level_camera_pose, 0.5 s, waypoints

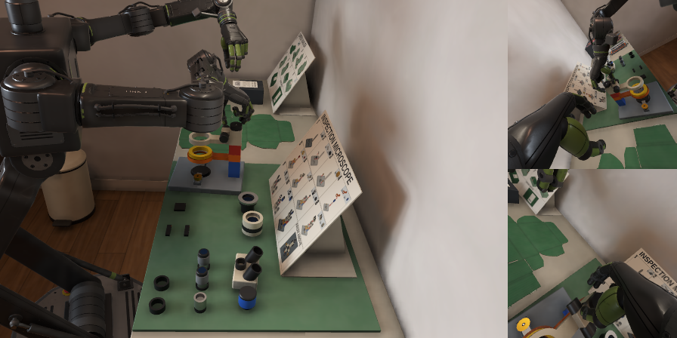R -28 562 1150, -1 100 6, 92 -2 39, 43, tips 15 18 124, 24 75 126, 6 77 125, -10 40 65, -21 39 59. L -50 465 1367, 7 98 -17, -38 18 91, 51, tips 15 -14 124, 24 -80 125, 6 -80 125, -10 -41 66, -21 -39 59. Base. Camera 778, 3 54 84, 100 -6 0
R493641538499600506592498539043t500500500i500500500m500500500r500500500l500500500 L488616592507598483462518591051t500500500i500500500m500500500r500500500l500500500 B500500500

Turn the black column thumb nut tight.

R494641534499600500583500556042m500499500r500500501 L488616592507598483462518591050l501500500
